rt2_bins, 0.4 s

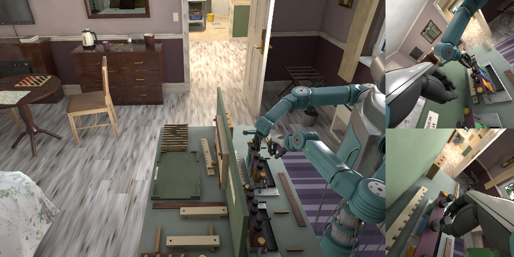R 516 -91 192, -2 4 -100, 4 -100 -4, 22, tips 15 27 124, 22 62 125, 5 64 125. L 439 152 340, 13 -15 -98, -63 75 -20, 5, tips 15 -37 125, 21 -57 126, 4 -57 125. Base. Camera 520 1109 1050, 24 -81 -54, -96 -28 -2

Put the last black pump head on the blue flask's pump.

0 128 128 128 128 128 128 170 128 124 128 128 134 128 128 133 128 128 128 128 128 128 128 244 128 128 128 128 128 128 128 128 128 128 128 128
